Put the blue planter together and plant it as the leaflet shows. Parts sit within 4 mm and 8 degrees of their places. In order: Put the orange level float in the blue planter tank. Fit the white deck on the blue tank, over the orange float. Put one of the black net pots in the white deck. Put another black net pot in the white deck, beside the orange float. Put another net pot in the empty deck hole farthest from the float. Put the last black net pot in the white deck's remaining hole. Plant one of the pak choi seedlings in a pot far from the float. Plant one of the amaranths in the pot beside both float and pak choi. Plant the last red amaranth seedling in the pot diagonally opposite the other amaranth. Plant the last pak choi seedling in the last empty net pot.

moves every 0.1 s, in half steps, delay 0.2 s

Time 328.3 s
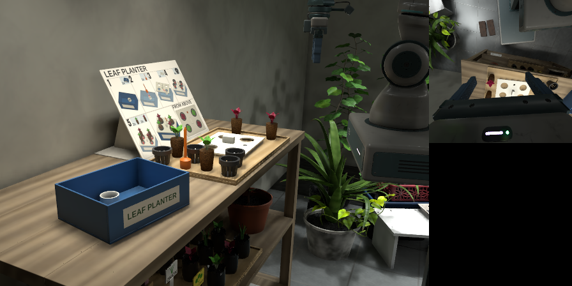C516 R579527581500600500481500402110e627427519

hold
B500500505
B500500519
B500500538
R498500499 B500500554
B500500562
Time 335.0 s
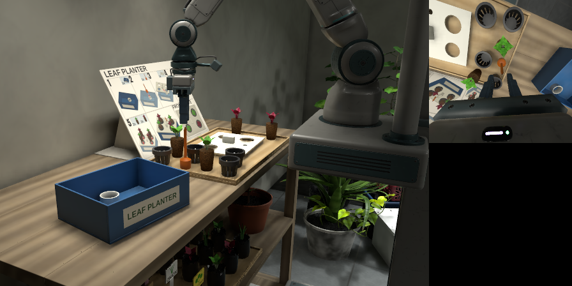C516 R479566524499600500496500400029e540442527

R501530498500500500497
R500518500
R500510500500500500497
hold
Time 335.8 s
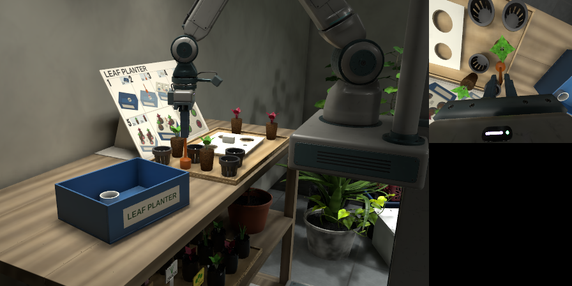C516 R480575523499600500497500400017e534447526

R500500500500500500497
hold
R500500500500500500497
hold
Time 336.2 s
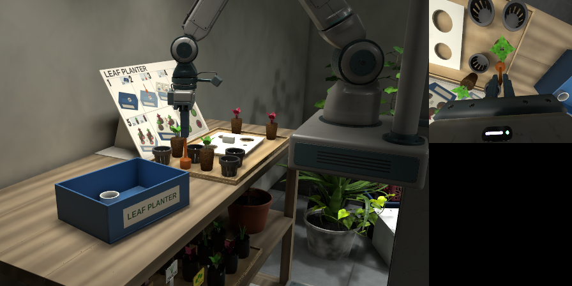C516 R480575523499600500497500400011e534447526

R500498500499500502497
hold
hold
hold
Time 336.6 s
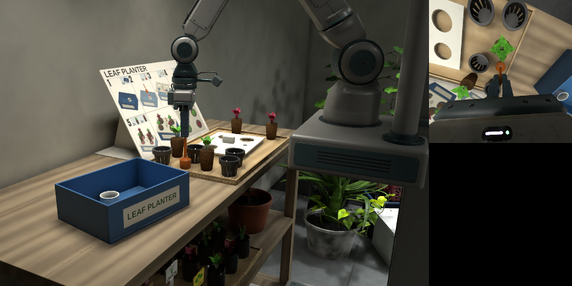C516 R480575523499600499497499400006e535447526

hold
R500488500
R498472495
R487450479
R477438463
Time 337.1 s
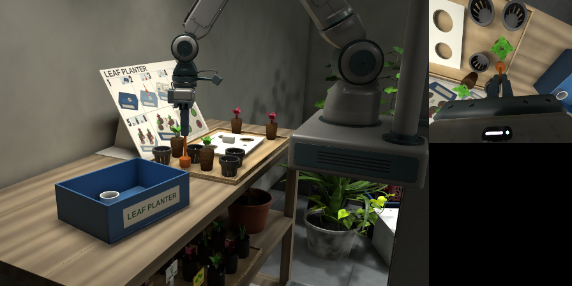C516 R479573523498600499497499400006e535446527

R465440445
R454448431
R448456424501500498500
R447464422
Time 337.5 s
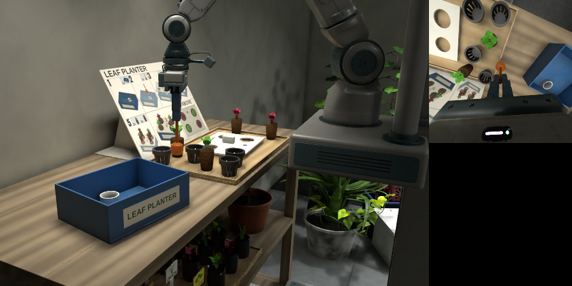C516 R473560514498600499497499400006e540443523

R446470419
R445476416
R445482416
R445484416
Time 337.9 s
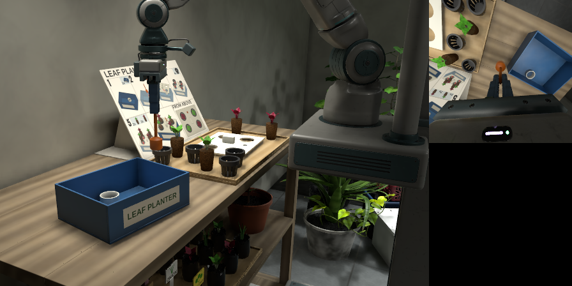C516 R462552496499600500497500400006e535446516

R443488417
R445494418
R452504426
R460510438
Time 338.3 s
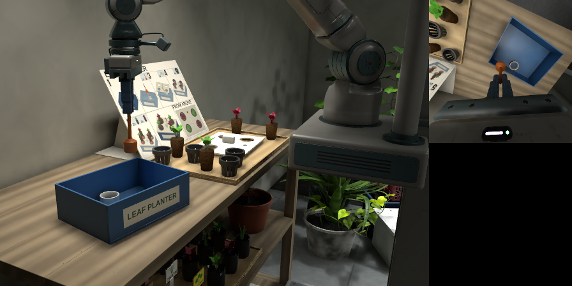C516 R449549478500600500497500400006e527455507

R470516458
R482520477
R493516490
R499510497
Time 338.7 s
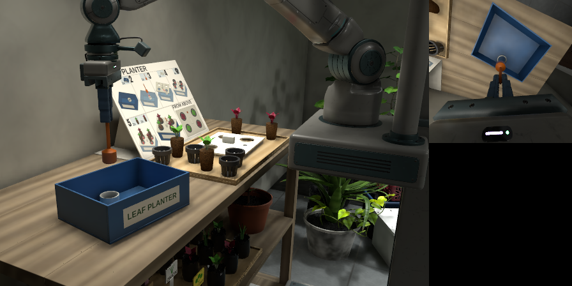C516 R441552466500600500497500400006e520466500

hold
hold
hold
hold
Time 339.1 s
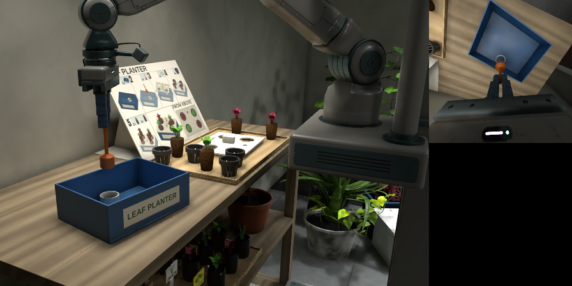C516 R441554465499600499497499400006e518468499

hold
R500510500
R502524501499502502500
R502538501
R502544501
R500548500
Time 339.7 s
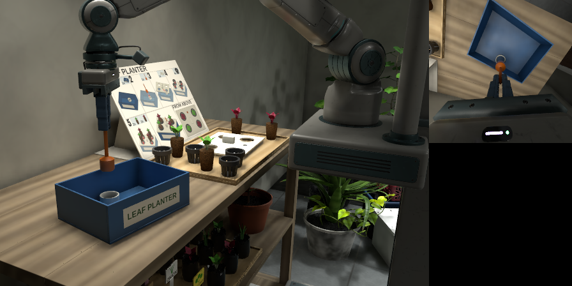C516 R441557466499600499496499400006e518469499

R500550500
R500548500
R500544500
R500532500
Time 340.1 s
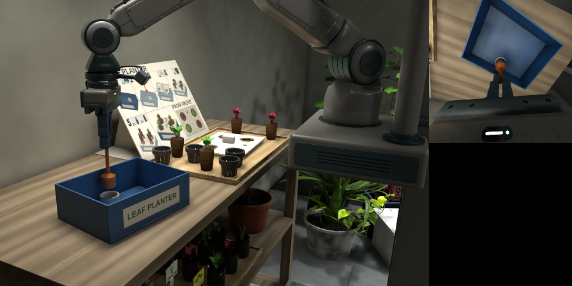C516 R441567465499600499496499400006e516472498

R500522500
R500514500
R500508500
hold
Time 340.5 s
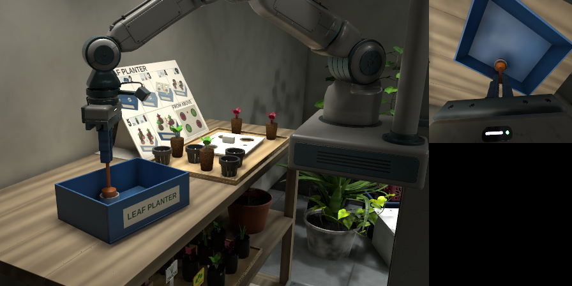C516 R441574465499600499496499400006e514476497

R500500500500500500526
hold
hold
hold
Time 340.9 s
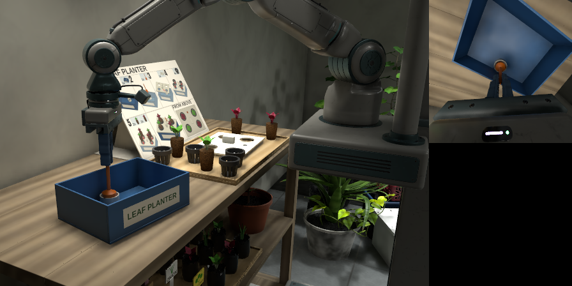C516 R441575465499600499496499400018e514476497

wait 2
R500484500
R502468501
R506452507
R513448521500502500500
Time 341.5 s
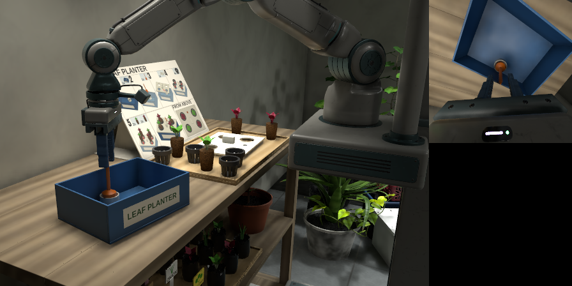C516 R441574465499600499496499400032e514476497

R529458548500504500500
R546476573500506500508
R557490589500508500500
R559498592499508497500
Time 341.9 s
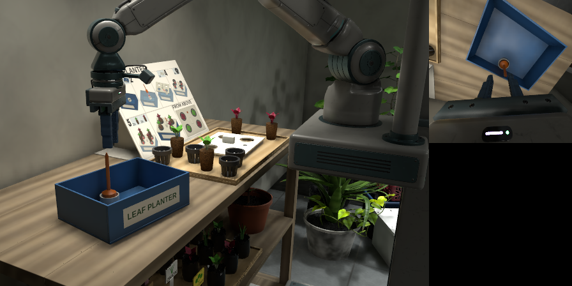C516 R444565470498600499495499400032e518467501

R559504592499508497500
R558508592500508500500
R558508592500510500500
R558510592501510498500
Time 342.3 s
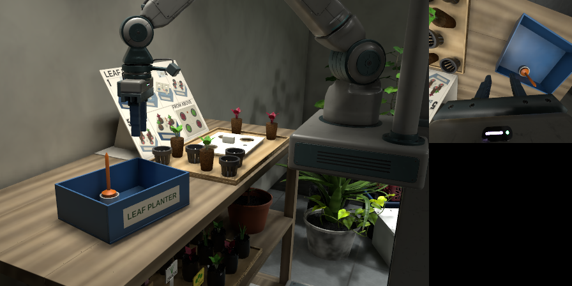C516 R457564490499600499489498401040e527454511

R557514593501508498500
R558514592501508498500
R558514592500508500500
R558516592500508500500
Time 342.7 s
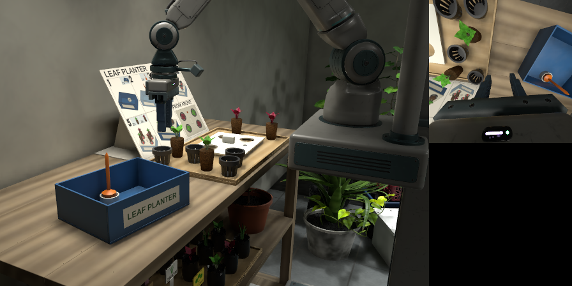C516 R469566510499600499482499402040e534447520

R558518592501510498500
R557518589501510498500
R557518589500508500500
R556520591500508500500
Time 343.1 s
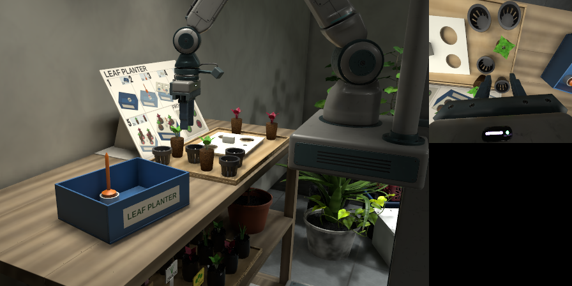C516 R482570530499600499475499403040e539443529

R556522591500508500500
R557522589500508500500
R557524589501508498500
R555526588501508498500
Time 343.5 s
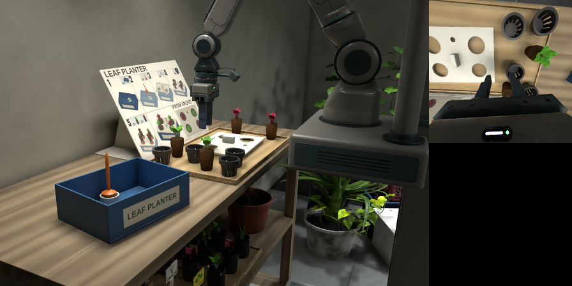C516 R495574550499600499469498405040e543442539

R550528579500508500500
R544528568502506501500
R530526551502504501500
R518522532
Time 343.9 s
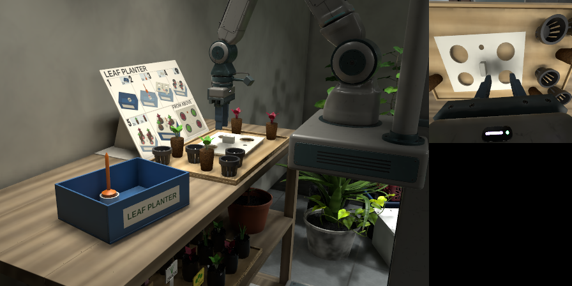C516 R507580569499600499464498407040e545444551

R509516515500502500500
R505510504
hold
hold
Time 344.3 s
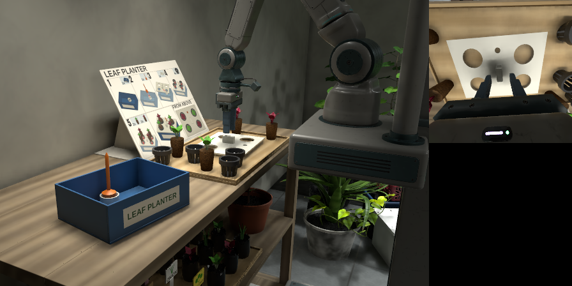C516 R512585577499600499462499408040e545447557

R500500500
hold
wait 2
R499514502501500498500
R500528504
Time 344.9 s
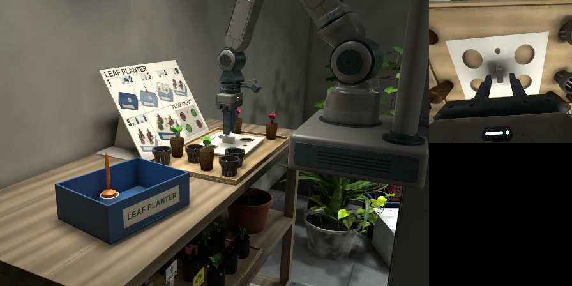C516 R512586577498600500461499408040e544447558

R501534503501500498500
R501532503501500498493
R500526500
R500516500500500500493
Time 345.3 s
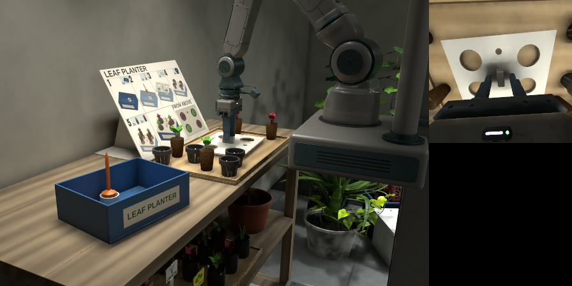C516 R512591577500600500461500408040e541450559

hold
R500500500500500500494
R500500500
R500500500500500500493
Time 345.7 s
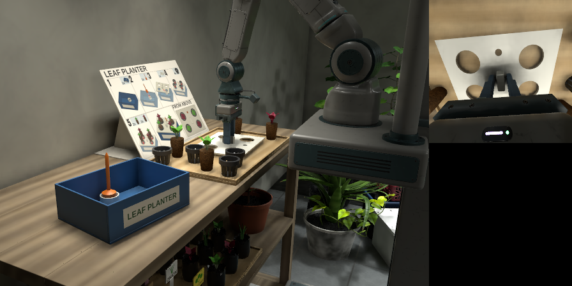C516 R512594577500600500461500408020e538453561

hold
R500500500500500500494
hold
R500500500500500500494
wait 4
R500484500
R500464500
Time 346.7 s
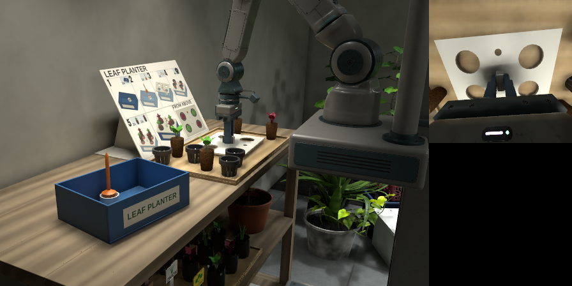C516 R512594577500600500461500408016e538453561

R500434500
R501410498500496500500
R497400488500484500500
R489402475500474500500
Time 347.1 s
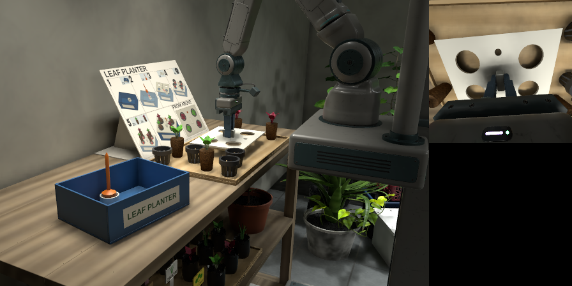C516 R512587577500600500461500408016e543448557

R480416462500468500500
R476432452500464500500
R474450447500462500500
R473462444500462500500
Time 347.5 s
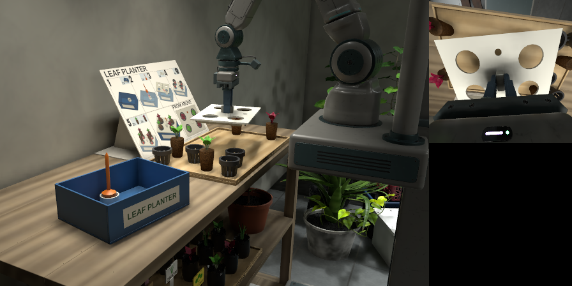C516 R510566572500600500478500402016e556437547

R472470446498462499500
R472474446498462499500
R474480447499462502500
R474484445499462502500
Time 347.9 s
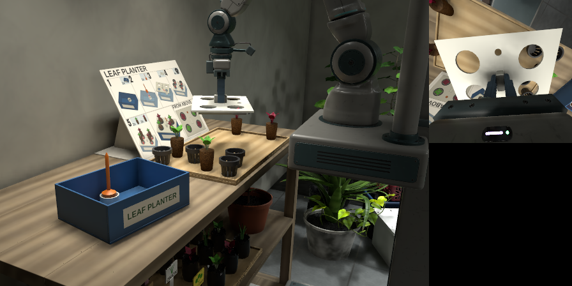C516 R504557560500600500507500400016e561434541

R473486444500464500500
R472486446500464500500
R474488447500462500500
R474490447500462500500
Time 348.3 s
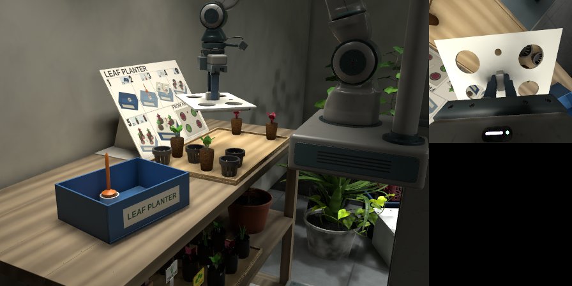C516 R498553548500600500535500406016e560433538

R474494445500464500500
R474496445497464501500
R474494447497462501500
R474494447500462500500
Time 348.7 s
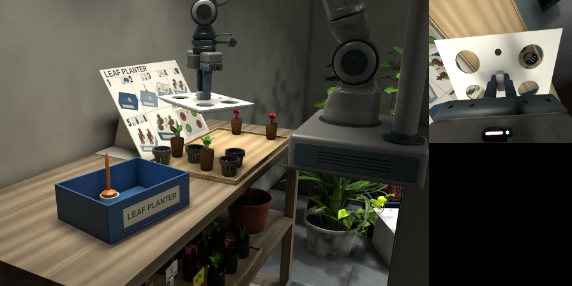C516 R492551536500600500560500420016e558434536

R474496445500462500500
R474498447500464500500
R474498447499464502500
R474500447499462502500
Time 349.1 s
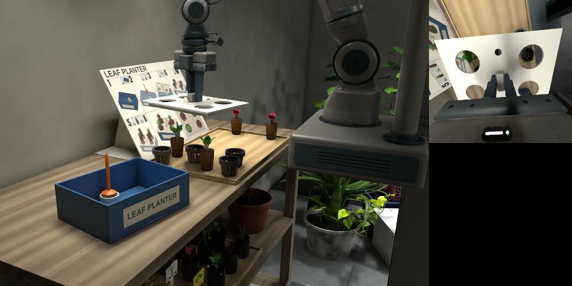C516 R486550524500600500581500441016e553436534

R474500447500462500500
R474500447500464500500
R474500447499464502500
R474502445499462502500
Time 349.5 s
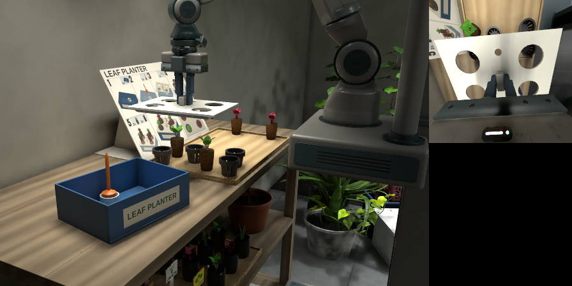C516 R480550512500600500594500466016e547439533

R474502445500462500500
R474502447500462500500
R474504447499464502500
R474504447499464502500
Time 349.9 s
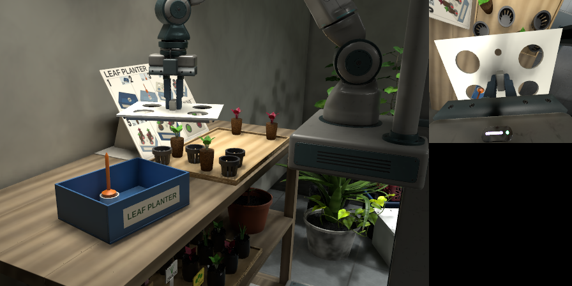C516 R474551500499600499600501494016e540443531

R473504444500462500500
R473506444500462500500
R474508445499464502500
R474508447499464502500
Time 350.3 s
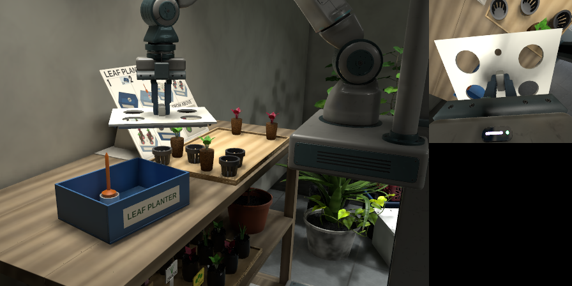C516 R468552488499600499597501523016e533448528

R473508444500462500500
R473510444500462500500
R473512442499462502500
R473512442499464502500
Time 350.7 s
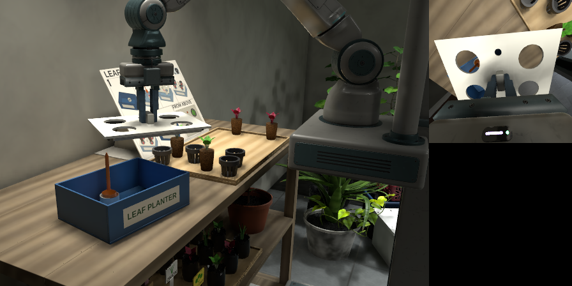C516 R462554476499600499587501549016e525455524

R472514446500466500500
R475518449500470500500
R482518461499478502500
R490516474499486502500
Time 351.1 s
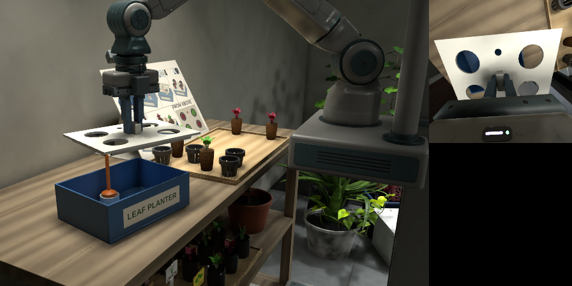C516 R455557464499600499570501571016e517464518

R495512487500492500500
R496510494
hold
hold
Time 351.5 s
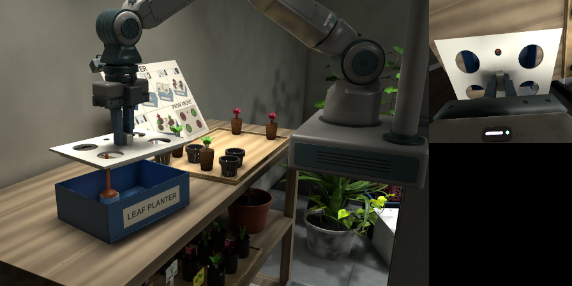C516 R452561457499600499561501580016e513470514

hold
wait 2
R502508501502498501500
R504520502
R504530500
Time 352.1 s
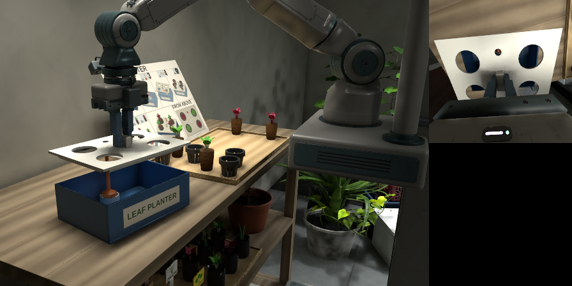C516 R452562457499600499560501580016e513471513

R503534499501500503500
R500534500
R500534500500500500500
R501532503
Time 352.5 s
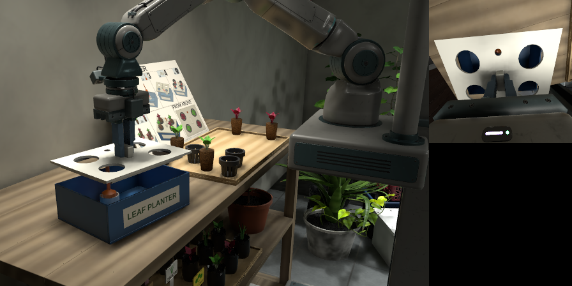C516 R453568457498600500560501580016e512473512

R499528502
R500522500
R500518500
R500512500
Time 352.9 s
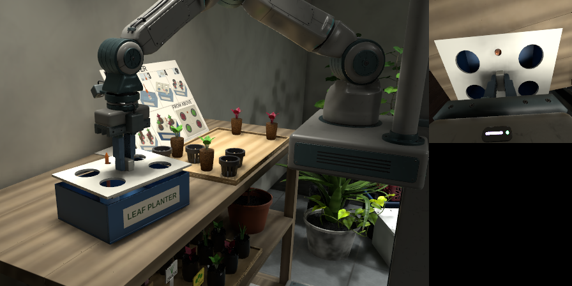C516 R453575457498600500560501580016e510476512

R500506500
R502502501
R502502501500500500520
R500502500
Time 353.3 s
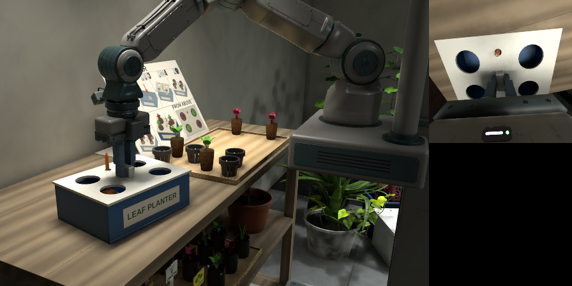C516 R453578457499600500560501580016e509478511

hold
hold
hold
hold
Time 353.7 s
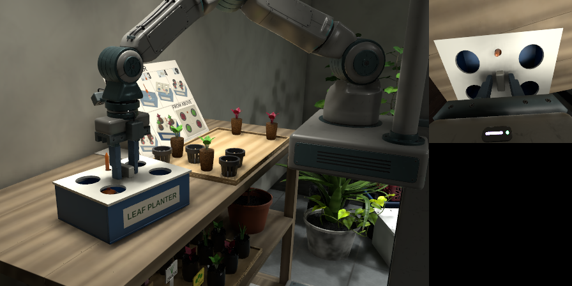C516 R453579457499600500560501580036e509478511

R500488500
R503472503
R515460515499504502500
R531456529500510500536
R550466549500516500500
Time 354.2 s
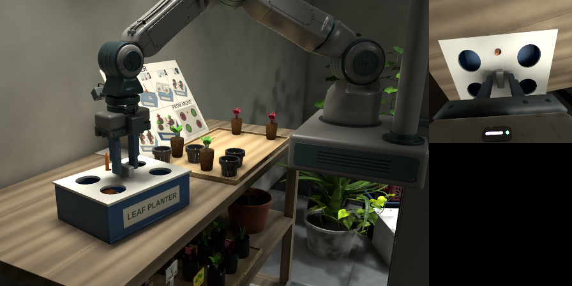C516 R454574458498600500561501580036e511474513

R566482563500520500500
R571494571500524500500
R571500571501524498500
R572506569499524497500
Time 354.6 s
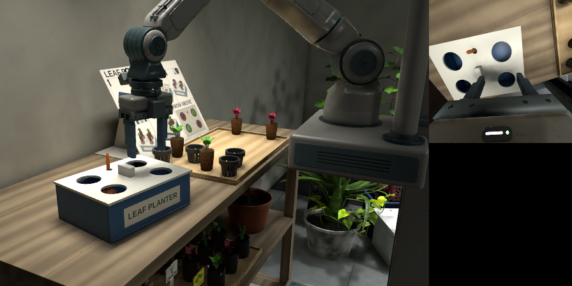C516 R465569468498600500570501572072e518463519

R572510569498524499500
R572512569500524500500
R572514569501524498500
R572516569501524498500
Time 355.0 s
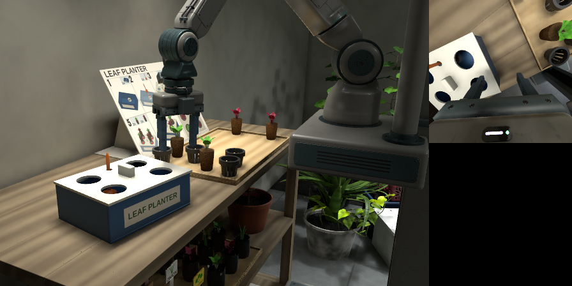C516 R483571486498600500583502556072e531450527

R570518569498524499500
R569522566498522499500
R567524565501520498500
R560526557501518498500
